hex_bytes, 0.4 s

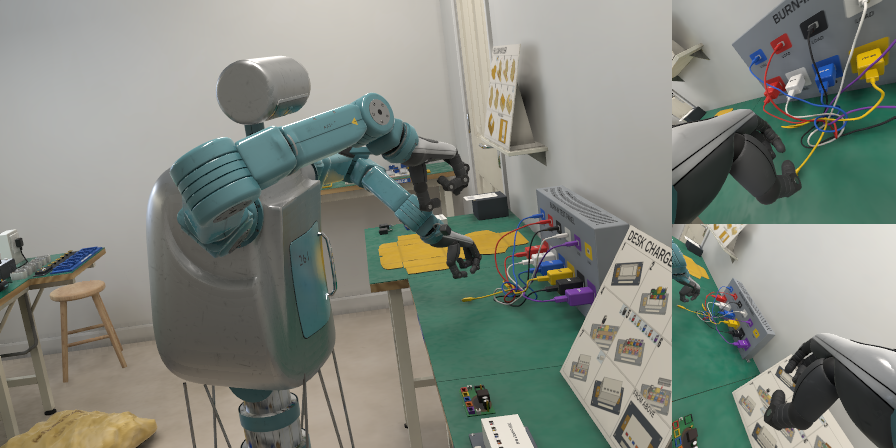R 152 252 1287, 22 97 13, 82 -26 50, 18, tips 17 24 106, 17 70 108, 7 43 74. L 245 553 1861, 15 98 -10, -74 4 -67, 7, tips 18 -31 106, 18 -63 108, 6 -43 74. Base. Camera 1424, -3 20 98, 99 15 0

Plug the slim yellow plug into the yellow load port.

800800800800800800D0A800800800800800800800800800778781A037D18306B2ED2800800800800800800800800800800800800
